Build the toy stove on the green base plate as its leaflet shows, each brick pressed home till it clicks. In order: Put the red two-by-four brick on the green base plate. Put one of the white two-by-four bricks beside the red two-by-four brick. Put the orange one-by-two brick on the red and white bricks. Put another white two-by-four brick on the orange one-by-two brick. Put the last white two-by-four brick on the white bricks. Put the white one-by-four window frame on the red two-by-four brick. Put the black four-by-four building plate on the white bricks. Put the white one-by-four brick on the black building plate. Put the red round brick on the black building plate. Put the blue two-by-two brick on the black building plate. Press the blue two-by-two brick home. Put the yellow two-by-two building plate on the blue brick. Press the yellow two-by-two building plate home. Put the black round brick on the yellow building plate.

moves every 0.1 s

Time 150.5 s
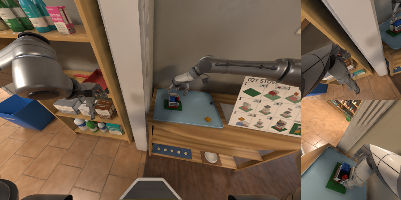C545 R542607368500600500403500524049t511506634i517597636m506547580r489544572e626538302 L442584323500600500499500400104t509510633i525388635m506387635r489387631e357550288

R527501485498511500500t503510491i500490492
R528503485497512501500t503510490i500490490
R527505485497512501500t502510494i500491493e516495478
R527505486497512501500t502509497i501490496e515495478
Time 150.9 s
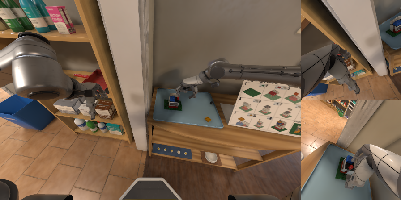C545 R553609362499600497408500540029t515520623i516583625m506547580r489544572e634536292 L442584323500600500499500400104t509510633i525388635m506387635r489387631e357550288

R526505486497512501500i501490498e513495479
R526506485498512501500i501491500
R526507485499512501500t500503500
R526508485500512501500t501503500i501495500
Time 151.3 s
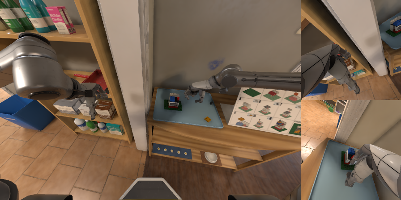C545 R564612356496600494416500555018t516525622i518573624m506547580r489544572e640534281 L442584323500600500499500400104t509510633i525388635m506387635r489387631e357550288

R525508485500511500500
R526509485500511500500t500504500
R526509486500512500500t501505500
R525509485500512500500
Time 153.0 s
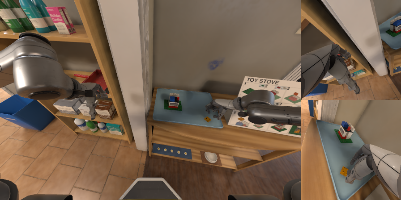C545 R593627341494600496446500584009t517533622i518569624m506547580r489544572e649534255 L442584324500600500499500400104t509510633i525388635m506387635r489387631e357550288

R499500499
R499505499
R499511500
R499516500
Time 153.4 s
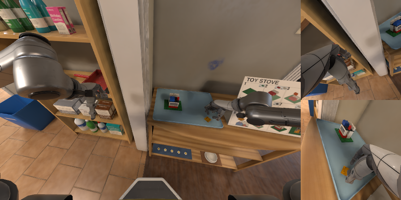C545 R593630341494600496446500584009t517533622i518569624m506547580r489544572e649536256 L442584324500600500499500400104t509510633i525388635m506387635r489387631e357550288

R499518500
R499517500
R500514499
R500510499
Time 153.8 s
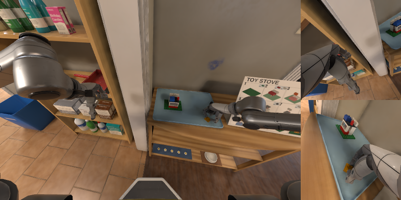C545 R592637341494600496446500584009t517533622i518569624m506547580r489544572e650540259 L442584324500600500499500400104t509510633i525388635m506387635r489387631e357550288

R499506499
R499503499
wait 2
Rt501503500i500497500
Rt501505500i500496500
Ri500496501
Rt500501500i500501501
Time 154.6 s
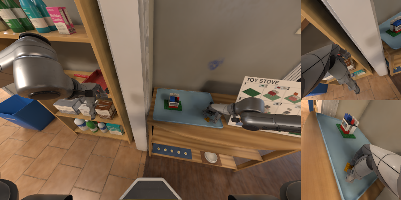C545 R592638341494600496446500584006t517534622i519567623m506547580r489544572e650542259 L442584324500600500499500400104t509510633i525388635m506387635r489387631e357550288

Rt500503499i500498499m500500499r500500499
Rt501506498i501495498m500500497r500500497
Rt501508497i501493497m500500496
Rt500507498r500500497
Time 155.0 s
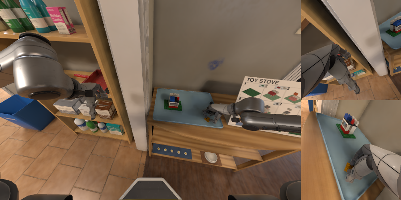C545 R592638341494600496446500584006t517535622i519566623m507547578r489544569e650542259 L442584324500600500499500400104t509510633i525388635m506387635r489387631e357550288

Rt501508498m500500497r500500497
R500500499t501508498m500500497r500500497
R500498499t500508498m500500497r500500497
R500495499t500508498m500500497r500501497
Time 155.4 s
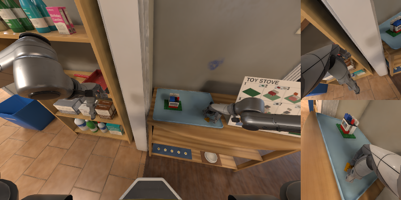C545 R593638341494600496446500584005t517536622i519566623m507547574r489544566e650542259 L442584324500600500499500400104t509510633i525388635m506387635r489387631e357550288

R498490500t500507498i501493498m500500497r500501497
R496484501t500505498i501495499m500500497r500501497
R490481504500498499500t500503499i500497500m500501498r500501498
R483480507500494500500t500503499i500497499r500501500e495490513
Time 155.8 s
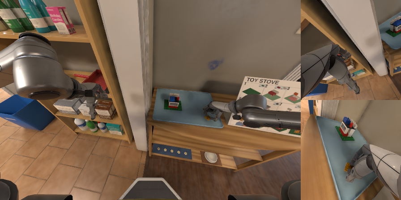C545 R592634342494600496446500584005t517536622i519566624m507547570r489545562e649539259 L442584324500600500499500400104t509510633i525388635m506387635r489387631e357550288

R475479511500490500500t500503499m500501501
R470478515500488500500t500503499m500500502r500500502
R464478517500484500500t500503499i501496498
R460478520500481500500t500503499
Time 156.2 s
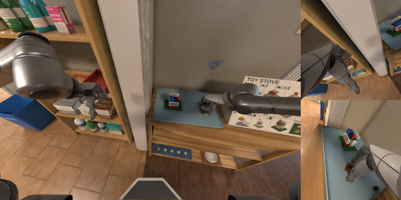C545 R579624348495600495432500574005t517536622i518566624m507548571r489545564e646536268 L442584324500600500499500400104t509510633i525388635m506387635r489387631e357550288

R456477522500479500500t500504499r500500499
R453478523500478500500t500504499i501495498m500500499
R451479523500478500500t500505498m500500498r500501498
R451480524500477500500t500506498i501494497m500501497r500501498
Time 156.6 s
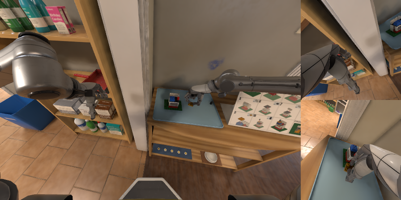C545 R561616358497600494413500550005t517535623i519566624m507548571r489546563e638536286 L442584323500600500499500400104t509510633i525388635m506387635r489387631e357550288

R452482524500477500500t500507498i501493497e466506549
R453486522500479500500t500508497e463506547
R458491519500482500500t500508497m500500499r500500499
R466498516500486500500t500508497
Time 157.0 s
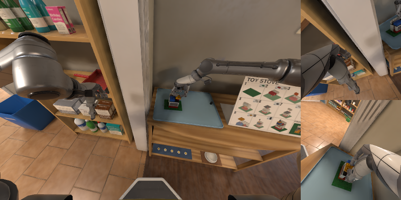C545 R542611367499600493402500521006t517535622i518566624m507549569r489546561e624538304 L442584323500600500499500400104t509510633i525388635m506387635r489387631e357550288

R478504511500492500500t500508497
R489507505501497500500t500508497
R497507501t500507497
Rt500505498i501495497
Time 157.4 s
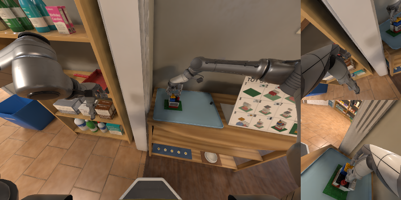C545 R536613370499600493401500514006t517535622i518566624m507549568r489546560e619542310 L442584323500600500499500400104t509510633i525388635m506387635r489387631e357550288

Rt500503499i501497498m500500501r500500501
Rt500503499m500499502r500499502
Rt499503499m500499503r500499503
R501500498500501501500t499503499i500497499
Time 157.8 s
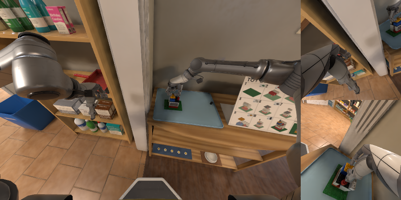C545 R536613370499600493401500514006t517535622i519566623m507548570r489545562e619542310 L442584323500600500499500400104t509510633i525388635m506387635r489387631e357550288

R501500497501504501500
R501501497502504501500
R501501498
R500501499
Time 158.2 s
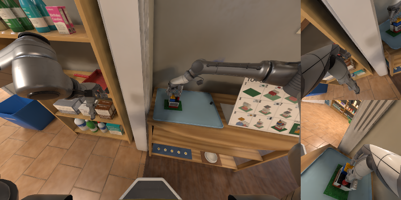C545 R536614370498600495402499518005t517535622i518566623m507548571r489545563e620542309 L442584323500600500499500400104t509510633i525388635m506387635r489387631e357550288

R500502499
R500502499
R500503499
R500503499
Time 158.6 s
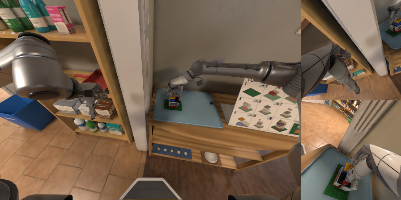C545 R536615370498600495402499518006t517535622i518566623m507548571r489545563e620542309 L442584323500600500499500400104t509510633i525388635m506387635r489387631e357550288

R500504499t500505499i501496499
R501505499t500506499i501495498m500500499r500500499
R501506499t500506499i501494498m500501498r500501498
R500507499t500507498
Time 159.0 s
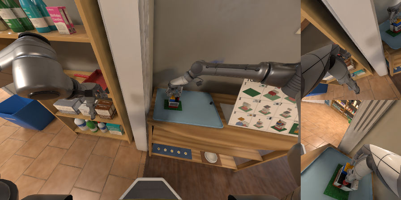C545 R536615370498600495402499518006t517535622i519566623m507548570r489546563e620543309 L442584323500600500499500400104t509510633i525388635m506387635r489387631e357550288

Rt500508498i501493498m500501498r500501498
R501504499t500508498
R501502499t500508498
R501501499t500508498
Rt500508498
Rt500508498
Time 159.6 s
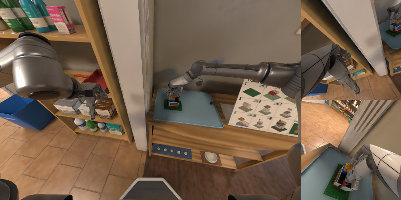C545 R536616370498600495402499518006t517535622i519566623m507549568r489547561e620543309 L442584323500600500499500400104t509510633i525388635m506387635r489387631e357550288

Rt500508498i501493497
Rt500508498
Rt500504499i501496499
R501500499t500499500i500499500
R501499499i500501500
hold
Rt500498500i500502500
R500498498i500502500
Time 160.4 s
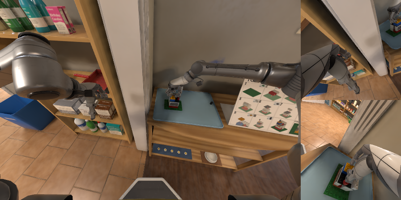C545 R536616370498600495402499518008t517533622i519567623m507549568r489547561e620543309 L442584323500600500499500400104t509510633i525388635m506387635r489387631e357550288

R500497498t499497500i499504500
R500495499m500499503r500499503
R500491500m500499506r500498506e497494502
R500487500m500500506r500497507
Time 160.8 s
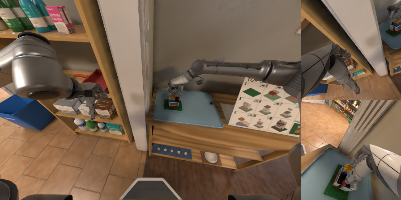C545 R536613370498600495402499518012t516531622i518570623m507548572r489545565e620541309 L442584323500600500499500400104t509510633i525388635m506387635r489387631e357550288

R500485500501501499500m500500507r500498507
R500487500504501498500i500501501m500499506
R501491500505500498500r500500503
Rm500500502
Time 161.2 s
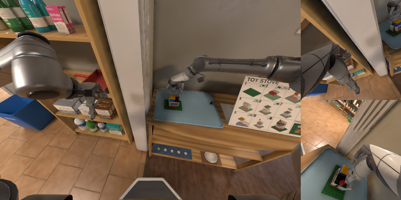C545 R536609371500600500402500518012t516531622i518572624m507547579r489543571e621538308 L442584323500600500499500400104t509510633i525388635m506387635r489387631e357550288

Rm500500501
Rm500500501
hold
Rt500502501i499504501m500500502
Rt502514503i499518506m499500515r500499507
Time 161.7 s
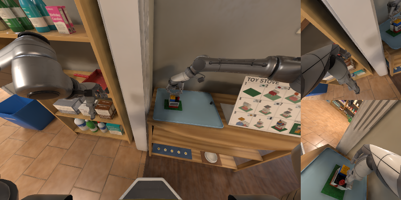C545 R536609371500600500402500518012t516531622i518572624m507547580r489543571e621538308 L442584323500600500499500400104t509510633i525388635m506387635r489387631e357550288

Rt507543499i503555500m497531549r498509536
R500499499t511560488i508567488m497588548r495553558
Rt511557478i508554481m499610516r492601535
Ri509530480m501583485r493599500
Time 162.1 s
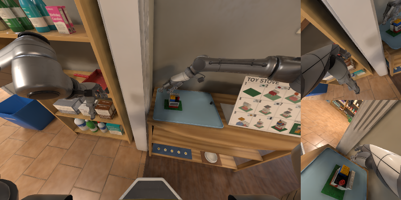C545 R536609371500600500402500518034t528594612i524645614m504643629r482618630e621538308 L442584323500600500499500400104t509510633i525388635m506387635r489387631e357550288

Ri505513488r498558479
Rt501504496i502502498m500506494r500517487
Rt499495501i494477519m499477513r501496502
Rt497480499i490440532m499426516r503447519
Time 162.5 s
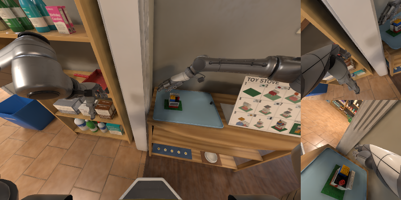C545 R536609371500600500402500518026t529600604i524640619m504645626r482646615e621538308 L442584323500600500499500400104t509510633i525388635m506387635r489387631e357550288

Rt494460490i491413524m501397480r506403496
Rt494451483i497423507m503418451r507408460
Ri501457498m502463451r505448446
Rt499487486
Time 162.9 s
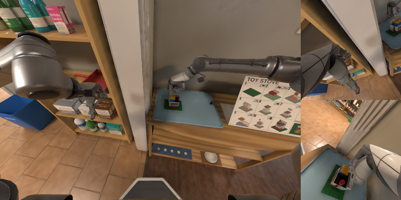C545 R536609371500600500402500518000t523551589i518557636m506548584r489544580e621538308 L442584323500600500499500400104t509510633i525388635m506387635r489387631e357550288

Rt500496497i500495499r500498490
Rt500498499i501493498m500499497r500500494
R501501498i500495499
R503504498m500500499
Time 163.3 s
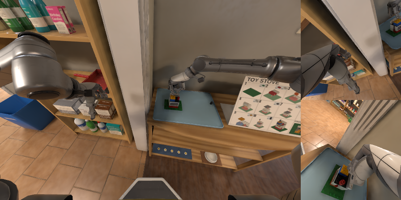C545 R537609371500600500402500518000t523548587i519551634m506547580r489543572e621538308 L442584323500600500499500400104t509510633i525388635m506387635r489387631e357550288

R504506498
R503506499
R501507499
R500509499
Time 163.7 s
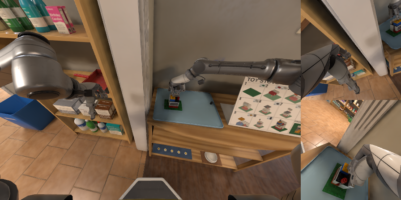C545 R537612370500600500402500518000t523548587i519551634m506547580r489543572e621539307 L442584323500600500499500400104t509510633i525388635m506387635r489387631e357550288

R500510499
R501510499i500501500
R502511498
R503511498i500502501
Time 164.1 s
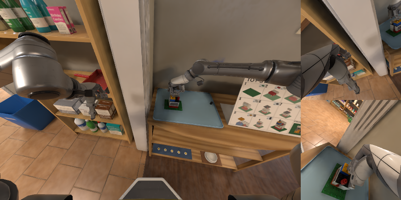C545 R537613371499600500402499518000t523548587i519548633m506547580r489543572e622541308 L442584324500600500499500400104t509510633i525388635m506387635r489387631e358550289

R503509498i500501501
R504504498
R503499498i499505502
R503495498i499506502
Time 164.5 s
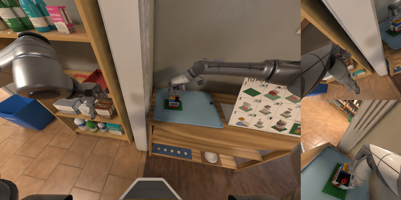C545 R537613371500600500402500518000t523548587i519550634m506547580r489543572e621540308 L442584324500600500499500400104t509510633i525388635m506387635r489387631e357550288

R502490498e499492500
R501486498
R499487498i500499500
hold
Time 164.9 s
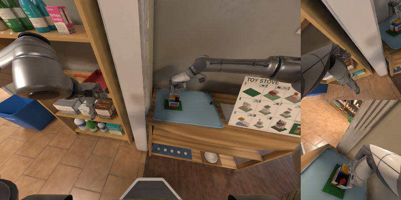C545 R537608370500600500402500518000t523548587i518553635m506547580r489543572e622537307 L442584323500600500499500400104t509510633i525388635m506387635r489387631e357550288

hold
hold
R501499499
Rt500500502i500503501m500500501
Rt498498519i499518504m500501512
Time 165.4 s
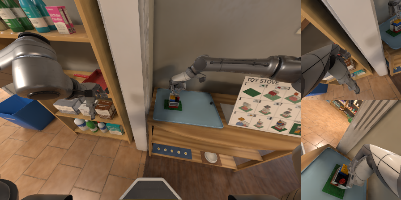C545 R538608370500600500402500518000t522548588i518554635m506547581r489543572e622537307 L442584323500600500499500400104t509510633i525388635m506387635r489387631e357550288

Rt493481541i500537505m499509534
Rt489457543i502550500m499540549
Rt489446526i505541496m500556541
Rt493462507i504522496m501548519
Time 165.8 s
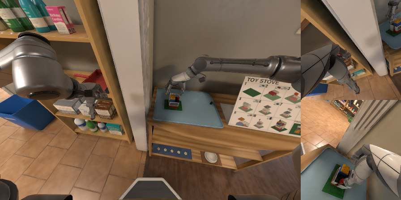C545 R538608370500600500402500518080t510501635i521604637m506592635r489543572e622537307 L442584323500600500499500400104t509510633i525388635m506387635r489387631e357550288

Rt497482499i503511497m501527503
Rt499493498i504507498m501514499
Rm501508500
hold
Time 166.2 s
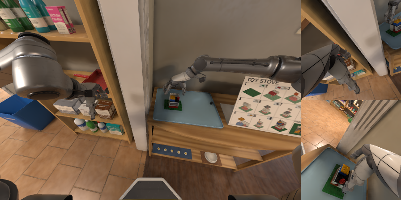C545 R538608370500600500402500518104t509490633i525609636m507612635r489543572e622537307 L442584323500600500499500400104t509510633i525388635m506387635r489387631e357550288

R502497499500499500500t501505500i501500499m500493500
R507493500500496500500t501509501i500497499m500489500
R513492500501492500500t502511501i500494499m500488500
R518494501500486500500t502511501i500494499m500490500
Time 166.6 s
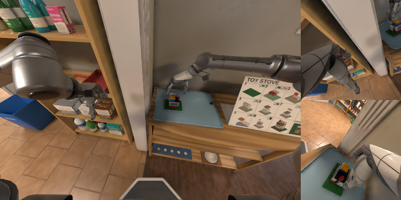C545 R540606371500600500401500513088t510498634i525604636m507602635r489543572e622538306 L442584323500600500499500400104t509510633i525388635m506387635r489387631e357550288

R523497501500480500500t502511500i500493499m500490500
R528498501500475500500t502511500i500491500m500489500
R531500501500473500500t502511500i500490500m500489500
R532501501499472500500t502511500i500489500m500489500e488510513
